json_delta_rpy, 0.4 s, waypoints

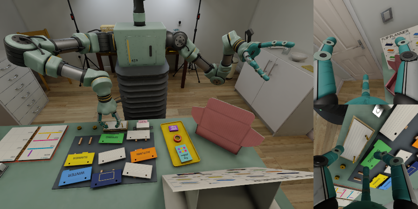R 384 -181 75, 7 0 -100, 100 -4 7, 67, tips 0 -65 146, 27 15 148, -24 15 148. L 438 489 394, 98 17 -7, 17 -98 7, 142, tips 0 82 147, 71 -41 147, -71 -41 147. Base. Camera 914 -15 627, -76 10 -64, 12 99 1

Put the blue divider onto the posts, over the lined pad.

{"right": {"position": {"x": 135.4, "y": -73.2, "z": 0.0}, "rotation": {"roll": 0.1, "pitch": 0.5, "yaw": 4.0}, "thumb": {"thumb_x": 0.0, "thumb_y": 1.0, "thumb_z": 0.0}, "index": {"index_x": -1.1, "index_y": 0.0, "index_z": -1.6}, "middle": {"middle_x": -2.7, "middle_y": 0.0, "middle_z": -1.5}}, "left": {"position": {"x": 0.7, "y": -0.8, "z": 0.0}, "rotation": {"roll": 0.1, "pitch": 0.0, "yaw": 0.0}}, "base": {"forward": 0.0, "left": 0.1, "turn_left": 0.0}}
